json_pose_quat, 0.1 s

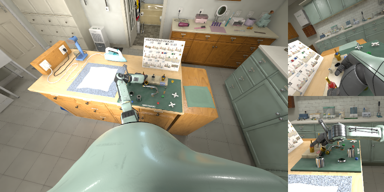R 776 -129 101, 72 -44 -53, -52 -85 0, 27, tips 19 25 149, 19 87 150, 8 54 82, -14 49 74. Camera 99 -13 762, 55 -10 -83, -18 -98 0
{"arm": {"position": [0.776, -0.129, 0.101], "rotation": [0.132, 0.842, -0.235, 0.467], "gripper": 0.027, "thumb": [0.019, 0.025, 0.149], "index": [0.019, 0.087, 0.150], "middle": [0.008, 0.054, 0.082], "ring": [-0.014, 0.049, 0.074]}}

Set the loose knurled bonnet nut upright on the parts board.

{"arm": {"position": [0.764, -0.130, 0.107], "rotation": [0.122, 0.879, -0.221, 0.404], "gripper": 0.030, "thumb": [0.019, 0.022, 0.149], "index": [0.019, 0.089, 0.150], "middle": [0.007, 0.054, 0.086], "ring": [-0.013, 0.049, 0.078]}}
